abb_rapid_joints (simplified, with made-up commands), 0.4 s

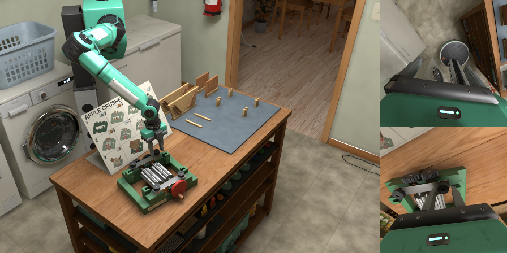R joints 55 117 -99 102 -87 43 -132, 201 -750 115, 6 -10 -99, 89 45 0, 40. L joints 108 68 -77 137 -63 105 -107, 352 278 429, -1 0 -100, 0 -100 0, 110. Torso joints 790. Base. Camera 69 -2018 1138, 18 80 -58, 98 -22 0
T_ROB_R: MoveAbsJ [55.0,116.7,-99.1,101.9,-87.1,42.6,-132.0], v10, fine, tool0;
T_ROB_R: g_MoveTo 40.2;
T_ROB_L: MoveAbsJ [107.9,68.0,-77.2,136.5,-63.1,104.7,-107.2], v10, fine, tool0;
T_ROB_L: g_MoveTo 110.0;
Set_torso [790.0];
Set_base [0.0,0.0,0.0];

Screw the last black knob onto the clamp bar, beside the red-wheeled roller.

T_ROB_R: MoveAbsJ [56.0,115.3,-98.9,98.5,-79.1,48.2,-158.9], v40, fine, tool0;
T_ROB_R: g_MoveTo 18.2;
